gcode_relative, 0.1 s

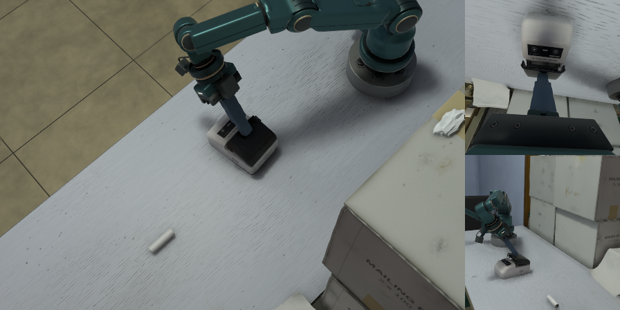R 346 -73 837, -2 56 -83, -99 -10 -5, 0. Camera 654 312 1771, -24 -35 -91, -73 68 -7

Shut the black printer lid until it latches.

G91 G1 X0.5 Y0.5 Z-4.3 A0.0 B0.1 C0.2 S0.0
